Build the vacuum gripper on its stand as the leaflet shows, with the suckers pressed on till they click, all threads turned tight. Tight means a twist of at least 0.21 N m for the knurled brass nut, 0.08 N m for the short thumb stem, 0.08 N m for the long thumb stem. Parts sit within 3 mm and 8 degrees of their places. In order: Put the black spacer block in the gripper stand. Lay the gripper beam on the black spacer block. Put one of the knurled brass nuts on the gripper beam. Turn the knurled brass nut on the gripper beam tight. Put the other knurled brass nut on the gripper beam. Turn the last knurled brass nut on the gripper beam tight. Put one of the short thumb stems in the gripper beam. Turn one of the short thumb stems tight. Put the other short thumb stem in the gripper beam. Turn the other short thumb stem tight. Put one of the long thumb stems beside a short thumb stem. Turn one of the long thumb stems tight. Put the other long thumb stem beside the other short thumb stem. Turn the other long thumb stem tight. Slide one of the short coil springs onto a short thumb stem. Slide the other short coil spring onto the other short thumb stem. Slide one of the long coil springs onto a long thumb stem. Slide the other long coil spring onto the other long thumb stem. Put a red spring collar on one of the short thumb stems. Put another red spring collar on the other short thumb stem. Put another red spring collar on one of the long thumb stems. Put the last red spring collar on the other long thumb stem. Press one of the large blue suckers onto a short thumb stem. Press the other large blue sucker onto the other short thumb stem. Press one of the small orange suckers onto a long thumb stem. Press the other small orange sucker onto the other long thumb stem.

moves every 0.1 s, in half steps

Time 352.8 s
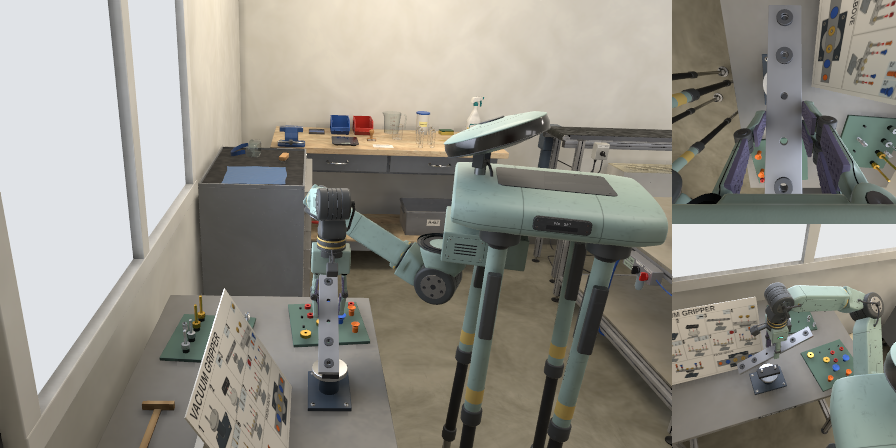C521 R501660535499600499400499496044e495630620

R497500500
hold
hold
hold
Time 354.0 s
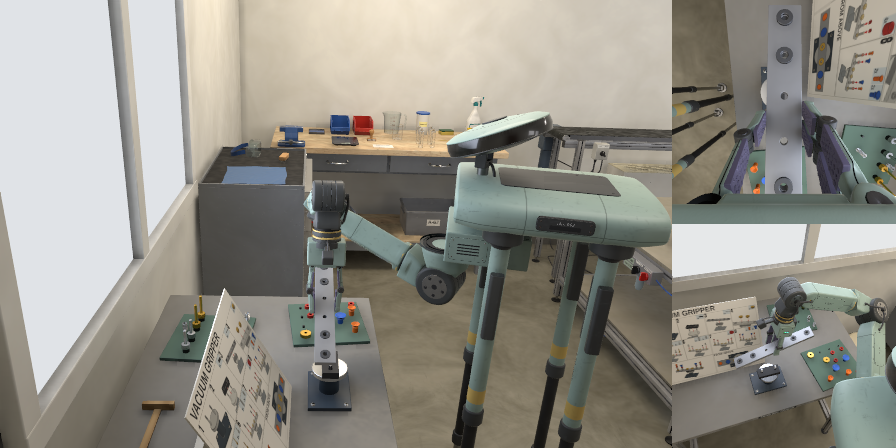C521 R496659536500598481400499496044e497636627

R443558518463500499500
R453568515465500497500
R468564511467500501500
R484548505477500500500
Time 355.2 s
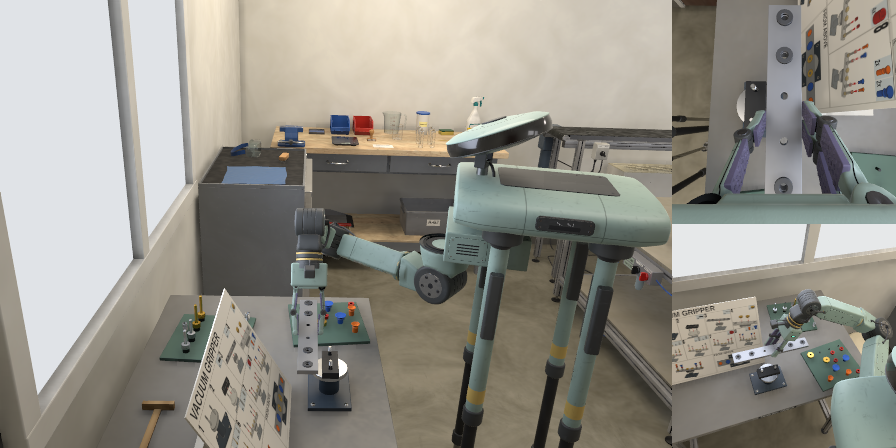C521 R488675538502588453400500496044e500665644

R573498467
R570500469e489488483
R543512481e491506489
R517526492
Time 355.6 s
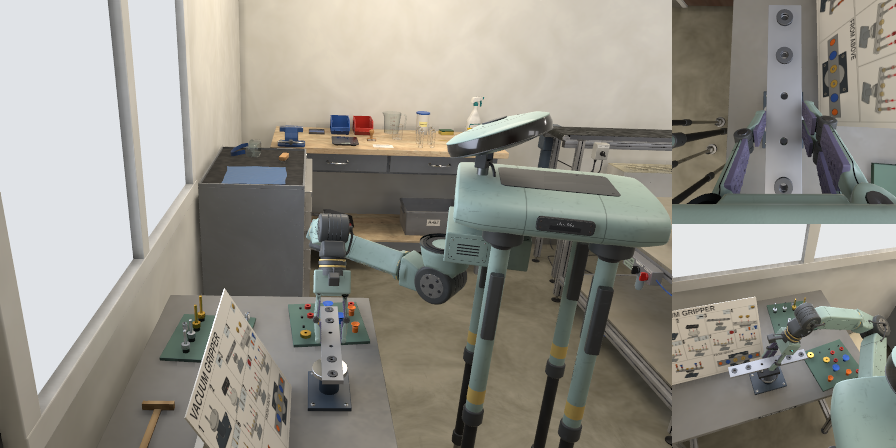C521 R501677532501589454400499496044e498663641

R500534500499500498500
R500532503
R501526502
R501518502
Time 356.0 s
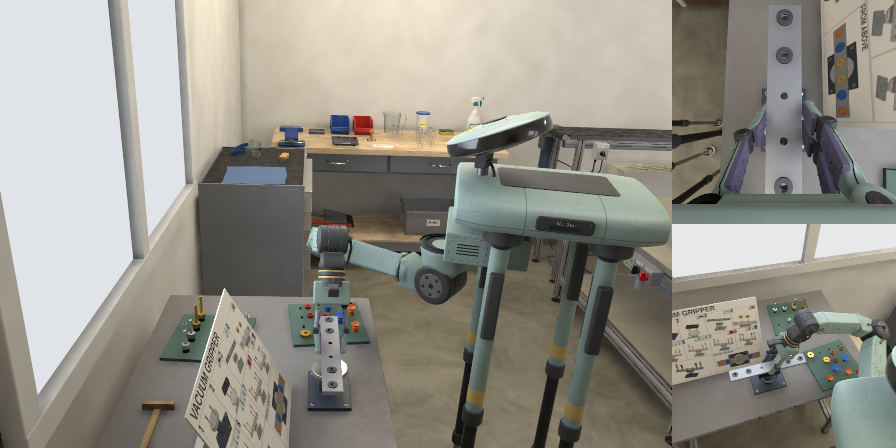C521 R501684532502588453400500496044e499668642

R500510500
hold
hold
hold
R500512500
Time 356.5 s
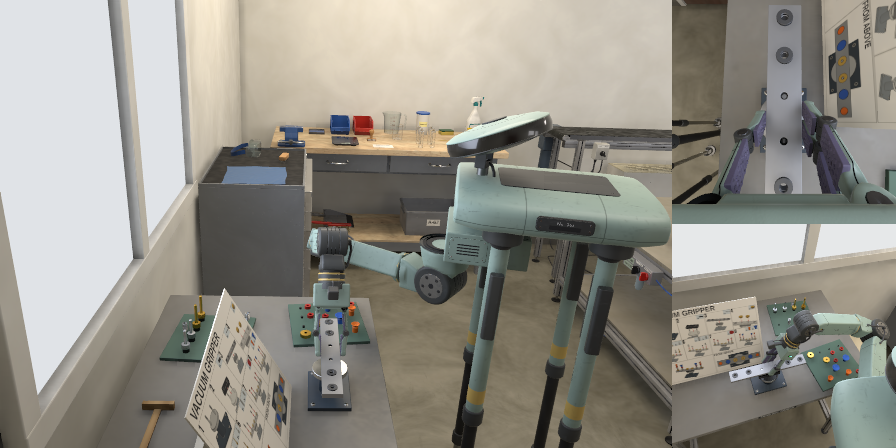C521 R501685532502588453400500496044e499668643

R500526500
R501522502
R500506503
hold
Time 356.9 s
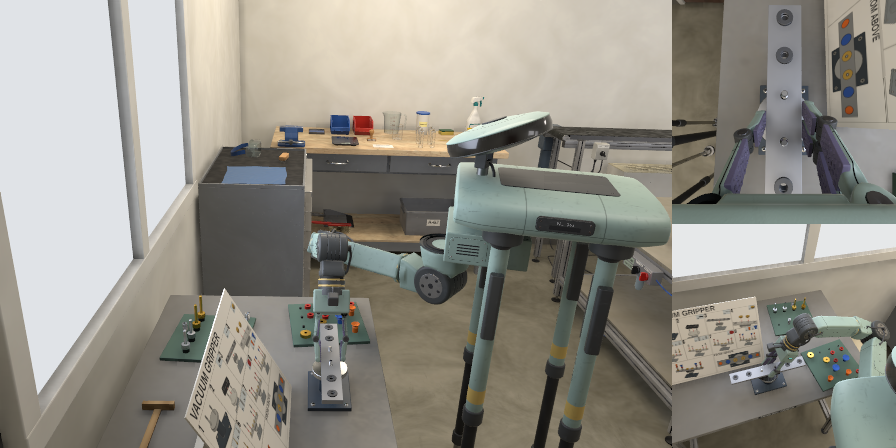C521 R501689532502588453400500496044e499671643

hold
hold
hold
R500500500500500500512
hold
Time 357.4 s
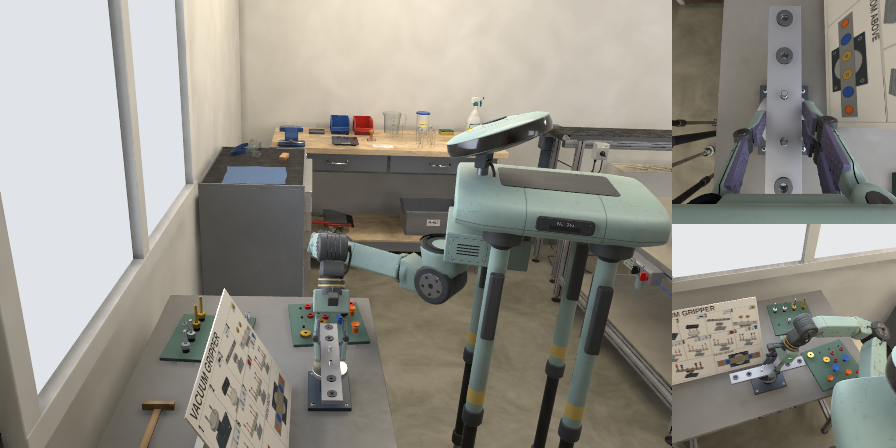C521 R501689532502588453400500496045e499671643

hold
hold
hold
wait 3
R500488500
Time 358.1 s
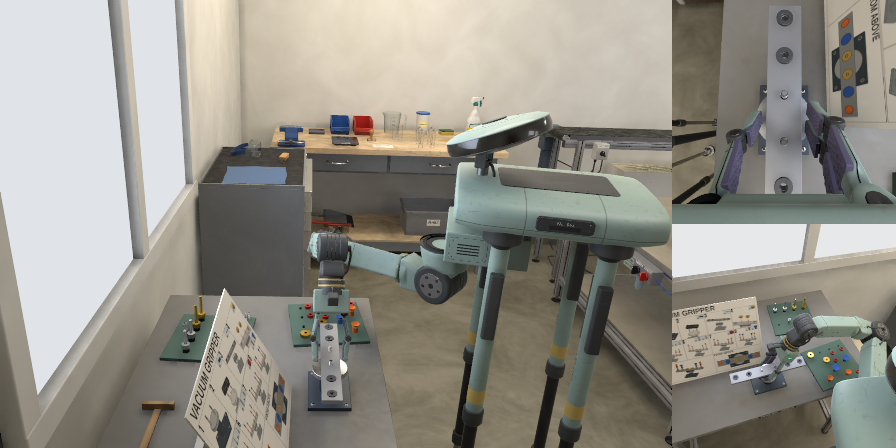C521 R501689532502588453400500496056e499671643

R498474501500500500484
R497462510503500500500
R493460523506500501500
R484464554511500501500
